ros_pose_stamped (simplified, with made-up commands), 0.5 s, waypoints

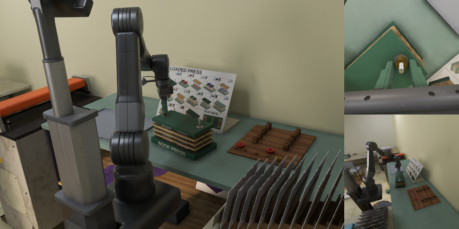R 496 187 154, 0 0 -100, 71 71 0, 30. Base. Camera -685 -765 760, 73 56 -39, 59 -81 -7
pose: {position: {x: 0.4964, y: 0.1871, z: 0.1544}, orientation: {x: -0.383, y: -0.924, z: 0.002, w: 0.000}}
gripper: {position: 0.0297}
base: {forward: 0.0000, left: 0.0000, turn_left: 0.000}

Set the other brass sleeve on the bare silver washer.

pose: {position: {x: 0.5020, y: 0.1175, z: 0.1921}, orientation: {x: -0.383, y: -0.924, z: 0.003, w: 0.001}}
gripper: {position: 0.0327}
base: {forward: 0.0000, left: 0.0001, turn_left: 0.000}
